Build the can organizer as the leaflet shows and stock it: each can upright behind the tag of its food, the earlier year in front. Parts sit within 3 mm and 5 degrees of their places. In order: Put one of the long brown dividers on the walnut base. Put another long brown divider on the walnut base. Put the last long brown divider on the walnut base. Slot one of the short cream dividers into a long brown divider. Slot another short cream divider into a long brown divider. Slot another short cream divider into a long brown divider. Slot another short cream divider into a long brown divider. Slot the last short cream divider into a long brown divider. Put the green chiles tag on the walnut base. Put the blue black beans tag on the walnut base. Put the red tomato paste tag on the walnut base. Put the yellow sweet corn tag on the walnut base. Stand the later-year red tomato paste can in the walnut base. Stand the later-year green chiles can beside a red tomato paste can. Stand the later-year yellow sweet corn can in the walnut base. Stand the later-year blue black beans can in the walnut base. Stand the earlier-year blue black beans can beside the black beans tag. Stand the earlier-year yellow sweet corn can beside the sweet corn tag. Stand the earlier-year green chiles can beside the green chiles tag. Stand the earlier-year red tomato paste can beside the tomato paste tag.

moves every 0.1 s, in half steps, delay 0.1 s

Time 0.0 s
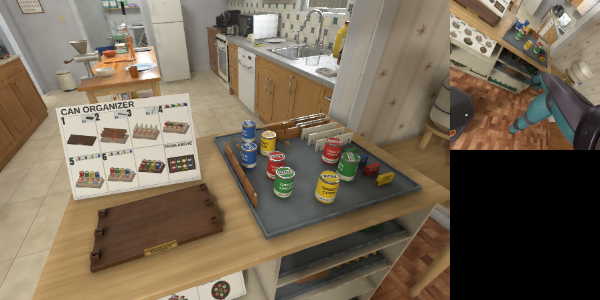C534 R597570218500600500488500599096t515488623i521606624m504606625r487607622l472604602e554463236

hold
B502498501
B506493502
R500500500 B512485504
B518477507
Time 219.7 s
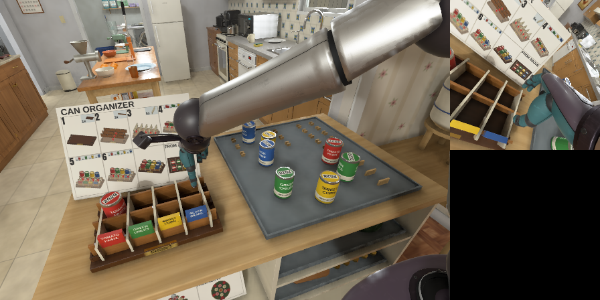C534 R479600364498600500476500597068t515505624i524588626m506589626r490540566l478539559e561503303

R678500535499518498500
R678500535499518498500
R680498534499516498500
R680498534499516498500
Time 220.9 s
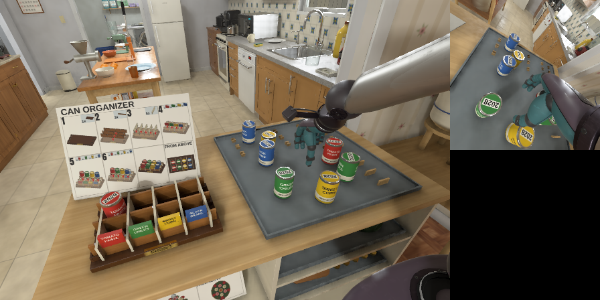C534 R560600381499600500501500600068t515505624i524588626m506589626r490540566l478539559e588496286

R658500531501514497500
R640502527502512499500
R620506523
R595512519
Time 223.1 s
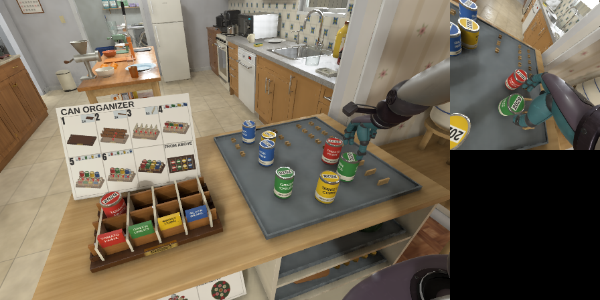C534 R594604388500600500510500600068t515505624i524588626m506589626r490540566l478539559e588497292

R502542499
R502546499
R501542497
R501534497
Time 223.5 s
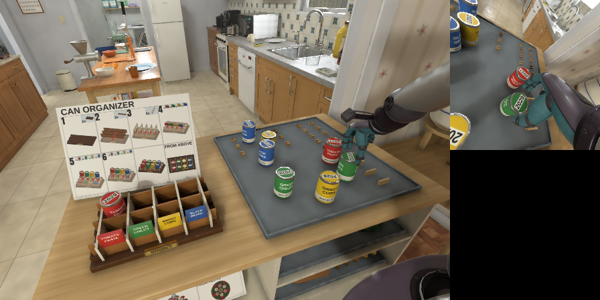C534 R594610388500600500510500600068t515505624i524588626m506589626r490540566l478539559e588497297

R501522497
hold
hold
Rt500505500i500496500m500495500
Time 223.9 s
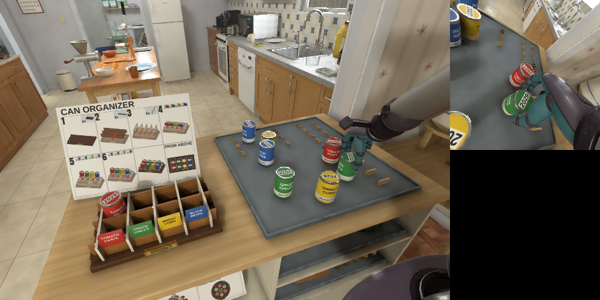C534 R594613388500600500510500600068t515505624i524588626m506589626r490540566l478539559e589498300

hold
Ri500496500m500495500
Rt500504500i500496500m500495500
Rt500504500i500496500m500494500
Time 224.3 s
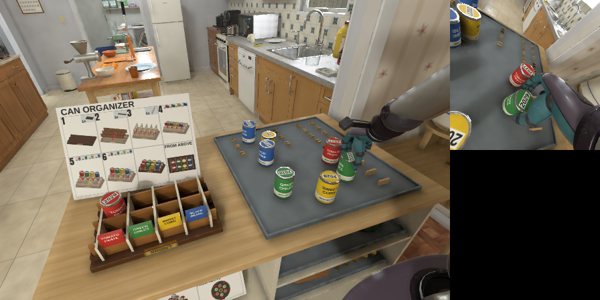C534 R594613388500600500510500600059t515510625i524584626m506584626r490540566l478539559e589498300

Rt500504500i500495500m500494500
Rt500504500i500495500m500494500
Rt500504500i500495500m500494500
Rt500499500i500495500m500499499
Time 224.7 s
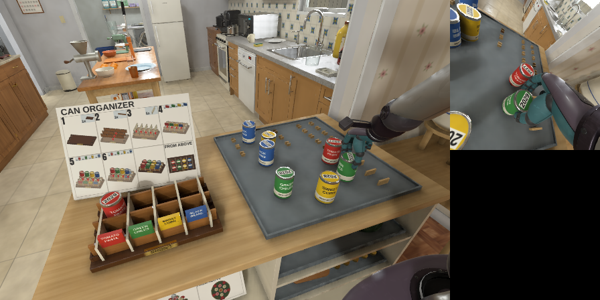C534 R594613388500600500510500600049t515513625i524578626m506577626r490540566l478539559e589498300

Rt500505500i499498500m500497499
Rt501511499i499497499m500495498r500500497l501500498
Rt501517498i499495499m500493498
R501498497t501515498i500494499r500500497l501501497
R501488497t501515498i500492499m500491498r500500497
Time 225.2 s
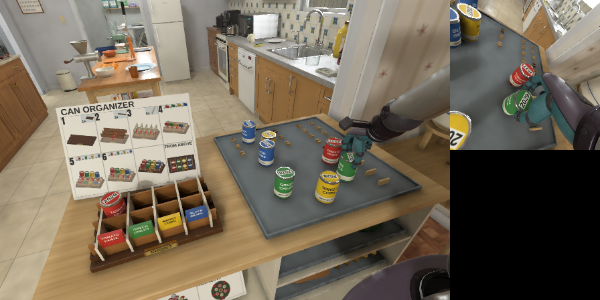C534 R594613388500600500510500600047t515515625i524578625m506576625r490540563l479540557e589498300

R502474499r500500497l501500498
R502456499i499492499r500500497l500500498
R502442499
R499436498r500501497l500500498
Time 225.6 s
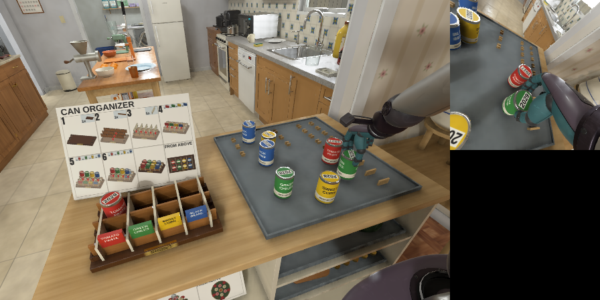C534 R594609388500600500510500600047t515514625i524577625m506576625r490540560l479540554e588497296

R501440497
R501456497r500501498l500501498
hold
hold
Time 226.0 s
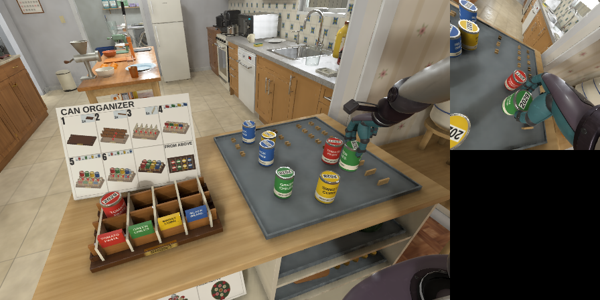C534 R594601388500600500510500600047t515514625i524577625m506576625r490541558l478541552e588497290

Rr500501499l500501499
hold
hold
R488476496t500516498r500501499
R470454493
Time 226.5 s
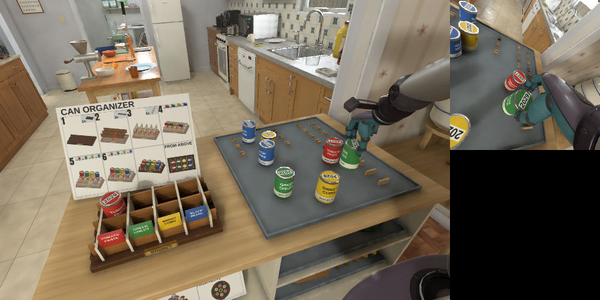C534 R594600388500600500510500600047t515514625i524577625m506576625r490542557l478542551e588496289

R441430488
R414422483500498500500
R384428476500494500500
R361442469499490498500
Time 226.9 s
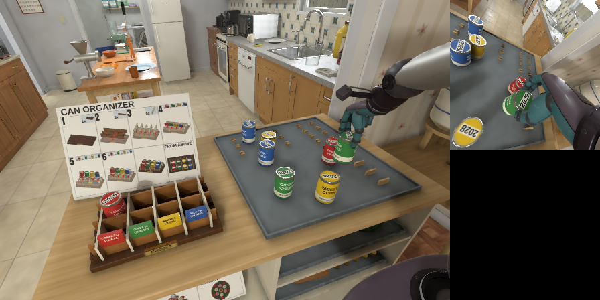C534 R583590386500600500509500600047t515514625i524577625m506576625r490542556l478542551e590496281

R343460466500486500500
R334476465500484500500
R330488464500482500500
R327496463498482501500
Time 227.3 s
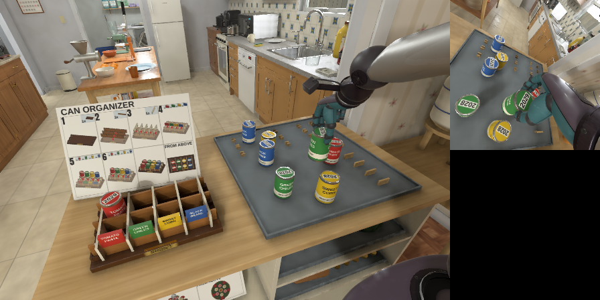C534 R558585381500600500501500600047t515514625i524577625m506576625r490542556l478542551e591496279

R327498463498482501500
R327498463499482503500
R327498463501480502500
R327498463501480502500
